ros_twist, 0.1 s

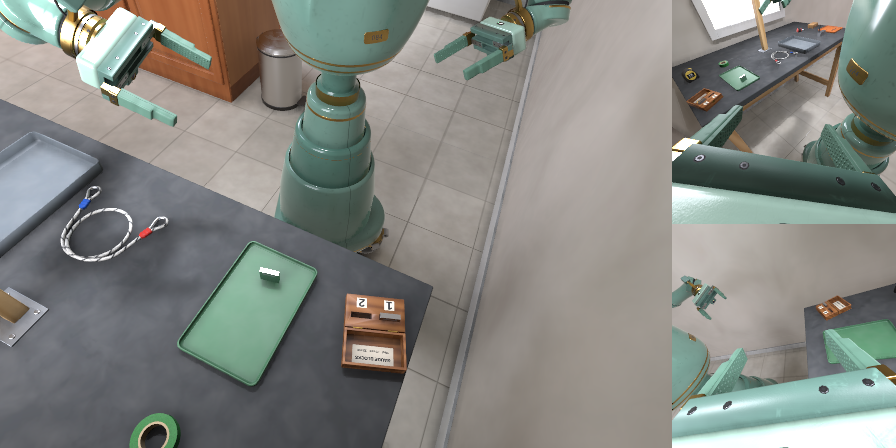R 286 -414 285, 54 75 -39, 76 -63 -17, 110. L 290 103 230, -4 -90 -43, -94 18 -29, 110. Camera 796 -444 624, -49 31 -81, 43 90 9

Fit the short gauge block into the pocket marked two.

right_twist: {linear: {x: 0.002, y: 0.000, z: -0.004}, angular: {x: 0.00, y: 0.00, z: 0.00}}
right_gripper: {position: 0.110}
left_twist: {linear: {x: 0.003, y: -0.001, z: -0.003}, angular: {x: 0.00, y: 0.00, z: 0.00}}
left_gripper: {position: 0.110}
